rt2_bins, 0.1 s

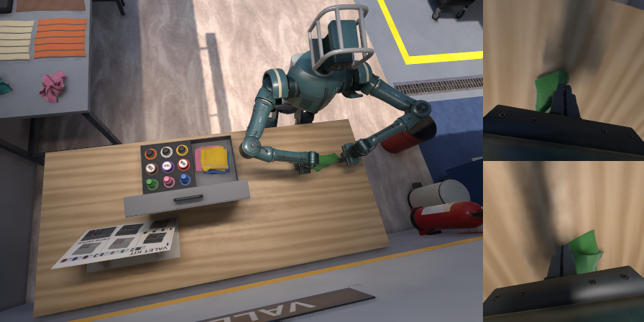R 375 -98 43, -14 1 -99, -99 4 14, 2. L 385 162 53, 0 0 -100, 100 -3 0, 2. Base. Camera 678 -597 1287, -29 16 -94, 20 98 10

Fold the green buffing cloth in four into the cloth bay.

0 128 128 128 128 128 128 248 128 128 128 128 128 128 248 128 128 128
